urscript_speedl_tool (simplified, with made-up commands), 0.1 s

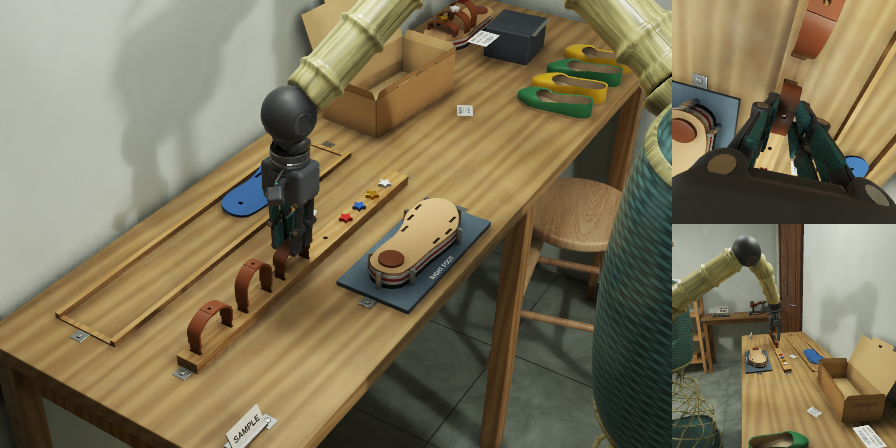R -70 997 1369, 0 100 0, -83 0 55, 23. Base. Camera 1080, 0 58 82, 100 0 0

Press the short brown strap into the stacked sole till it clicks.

speedl(in_tool([-0.075, -0.039, -0.160, -0.01, 0.00, 0.46]), a=5)
rq_move(224)
set_base([0.000, 0.000, 0.00])
